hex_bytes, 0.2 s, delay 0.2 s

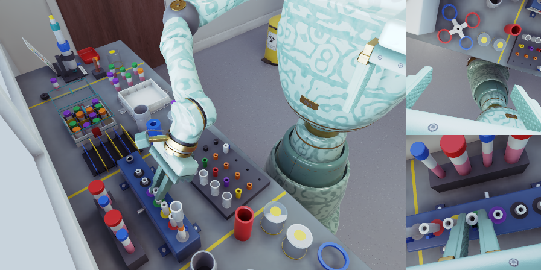R -127 553 348, -44 84 -32, -58 1 81, 14. L 223 247 237, 0 100 0, -64 0 77, 110. Base. Camera 657, -3 73 69, 100 4 0

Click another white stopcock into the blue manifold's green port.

7D1801859800800800FFE800800800800800800000800800800
